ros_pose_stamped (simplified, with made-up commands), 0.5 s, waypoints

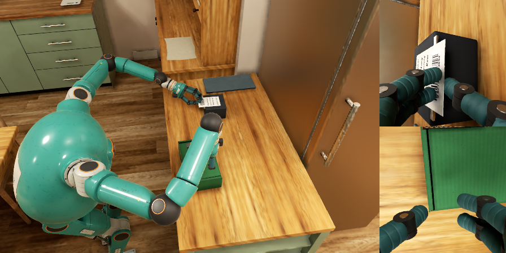R 518 -289 1029, 4 13 -99, 20 97 14, 30, tips 0 -24 145, 12 23 146, -12 23 147. L 663 172 925, 66 -65 -38, -40 13 -91, 2, tips 0 7 146, 12 -9 147, -12 -14 146. Base. Camera 227 -905 1898, 24 67 -71, 93 -36 -3
right_pose: {position: {x: 0.5177, y: -0.2892, z: 1.0290}, orientation: {x: 0.099, y: 0.993, z: 0.068, w: 0.013}}
right_gripper: {position: 0.0298}
right_thumb: {thumb_x: 0.0000, thumb_y: -0.0241, thumb_z: 0.1452}
right_index: {index_x: 0.0115, index_y: 0.0228, index_z: 0.1465}
right_middle: {middle_x: -0.0115, middle_y: 0.0228, middle_z: 0.1466}
left_pose: {position: {x: 0.6627, y: 0.1718, z: 0.9252}, orientation: {x: -0.392, y: 0.734, z: -0.529, w: 0.165}}
left_gripper: {position: 0.0019}
left_thumb: {thumb_x: 0.0000, thumb_y: 0.0075, thumb_z: 0.1456}
left_index: {index_x: 0.0115, index_y: -0.0089, index_z: 0.1472}
left_middle: {middle_x: -0.0115, middle_y: -0.0141, middle_z: 0.1463}
base: {forward: 0.0000, left: 0.0000, turn_left: 0.000}

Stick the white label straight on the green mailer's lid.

right_pose: {position: {x: 0.5177, y: -0.2892, z: 1.0287}, orientation: {x: 0.099, y: 0.993, z: 0.069, w: 0.013}}
right_thumb: {thumb_x: 0.0000, thumb_y: -0.0239, thumb_z: 0.1460}
right_index: {index_x: 0.0115, index_y: 0.0225, index_z: 0.1466}
right_middle: {middle_x: -0.0115, middle_y: 0.0226, middle_z: 0.1467}
left_pose: {position: {x: 0.6629, y: 0.1717, z: 0.9251}, orientation: {x: -0.392, y: 0.734, z: -0.529, w: 0.165}}
left_gripper: {position: 0.0005}
left_thumb: {thumb_x: 0.0000, thumb_y: -0.0032, thumb_z: 0.1393}
left_index: {index_x: 0.0115, index_y: 0.0037, index_z: 0.1421}
left_middle: {middle_x: -0.0115, middle_y: -0.0038, middle_z: 0.1431}
base: {forward: 0.0001, left: 0.0002, turn_left: 0.000}
